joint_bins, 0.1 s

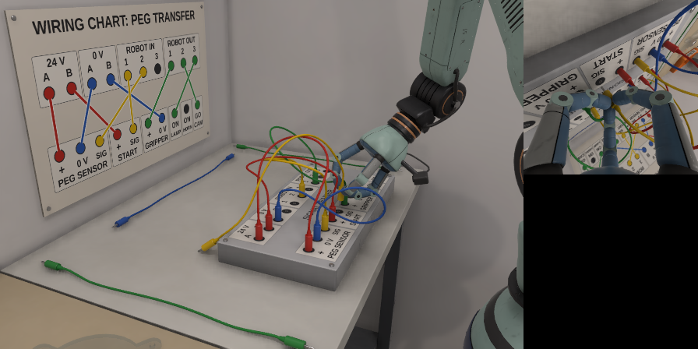R joints 62 23 132 70 57 -163, 291 -224 79, 59 39 -71, 52 50 70, 7, tips 0 -8 130, 12 5 133, -12 4 133. Torso joints 255. Base. Camera 139 612 436, 33 -87 -36, -94 -35 -1

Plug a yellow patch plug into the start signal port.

126 128 126 123 127 130 0 128 128 128 128 128 128 128 128 128 128 128 128 128
